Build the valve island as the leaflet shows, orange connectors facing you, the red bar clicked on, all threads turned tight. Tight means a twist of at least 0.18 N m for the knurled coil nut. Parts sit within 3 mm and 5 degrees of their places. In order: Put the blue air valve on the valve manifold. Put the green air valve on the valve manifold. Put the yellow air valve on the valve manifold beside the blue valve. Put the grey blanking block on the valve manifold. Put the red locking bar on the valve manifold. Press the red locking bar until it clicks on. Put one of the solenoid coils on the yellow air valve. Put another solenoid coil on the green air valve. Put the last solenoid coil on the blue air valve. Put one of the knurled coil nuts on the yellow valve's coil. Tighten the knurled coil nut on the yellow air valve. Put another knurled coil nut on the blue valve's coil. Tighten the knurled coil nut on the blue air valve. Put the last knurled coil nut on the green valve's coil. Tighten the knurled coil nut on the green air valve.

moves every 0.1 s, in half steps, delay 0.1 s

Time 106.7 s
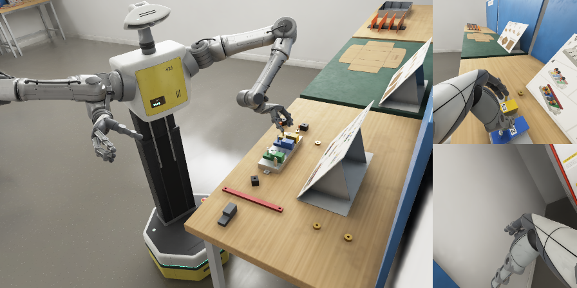C535 R418629445583531454457483411103t509490633i525612635m507613635r489613631e306595491 L558707564542578453432494427048t513482634i526418636m507418635r489456567e564611608

L443480419514536509500
L440482416514536509500
L438486415514534509500
L437486413514534507500
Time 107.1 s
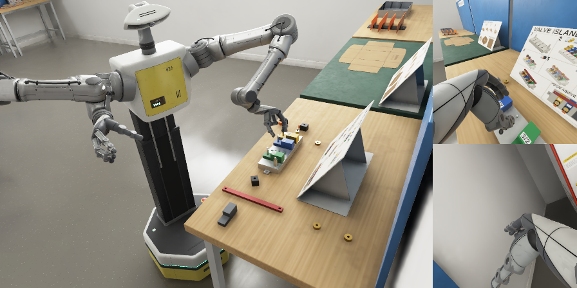C535 R418629444583531454457483411103t509490633i525612635m507613635r489613631e306595491 L546703547525585453416495446047t513481634i526418636m507417635r489457571e561606595

L436490410515536505500e469484417
L434492408515536505500e467484419
L436494410513534505500e462488421
L436496410513534505500
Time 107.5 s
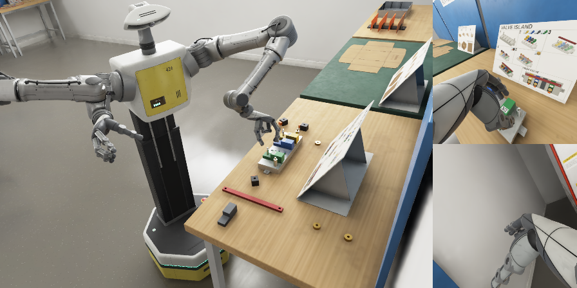C535 R418629444583531454457483411103t509490633i525612635m507613635r489613631e306595491 L530701526509591460404497471047t513481634i526418636m507417635r489457571e553602574

L436498410514534503500
L436498410515534501500
L436502410515534501500
L436504410515534501500
